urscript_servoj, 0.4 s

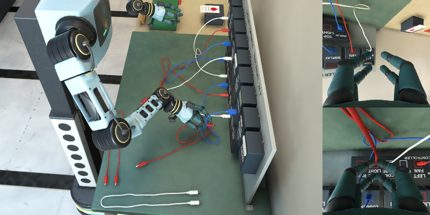R joints 28 34 -79 98 -28 -63 4, 499 -112 97, 85 -2 -53, 2 100 0, 2, tips 18 -10 131, 19 9 131, -19 6 131, -19 -6 131. L joints 7 99 -76 136 -45 -71 46, 356 422 228, 87 31 -38, -34 94 1, 18, tips 18 18 131, 19 -17 131, -19 -17 131, -19 17 131. Torso joints 901. Base. Camera 385 -908 1112, -5 64 -76, 100 8 0
servoj([0.4827, 0.5893, -1.3843, 1.7034, -0.4831, -1.1021, 0.0761]) # right
rq_move(250) # right
set_thumb([0.018, -0.010, 0.131]) # right
set_index([0.019, 0.009, 0.131]) # right
set_middle([-0.019, 0.006, 0.131]) # right
set_ring([-0.019, -0.006, 0.131]) # right
servoj([0.1245, 1.7324, -1.3254, 2.3700, -0.7828, -1.2387, 0.8022]) # left
rq_move(213) # left
set_thumb([0.018, 0.018, 0.131]) # left
set_index([0.019, -0.017, 0.131]) # left
set_middle([-0.019, -0.017, 0.131]) # left
set_ring([-0.019, 0.017, 0.131]) # left
set_torso([0.901])
set_base([0.000, 0.000, 0.0000])

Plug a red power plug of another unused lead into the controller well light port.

servoj([0.5605, 0.5558, -1.3595, 1.5639, -0.4104, -0.9837, 0.0556]) # right
rq_move(255) # right
set_thumb([0.018, -0.005, 0.129]) # right
set_index([0.019, 0.000, 0.128]) # right
set_middle([-0.019, -0.002, 0.127]) # right
set_ring([-0.019, 0.002, 0.127]) # right
servoj([0.1233, 1.7321, -1.3269, 2.3695, -0.7859, -1.2403, 0.8042]) # left
rq_move(211) # left
set_index([0.019, -0.018, 0.131]) # left
set_middle([-0.019, -0.017, 0.132]) # left
set_base([0.000, 0.000, 0.0001])
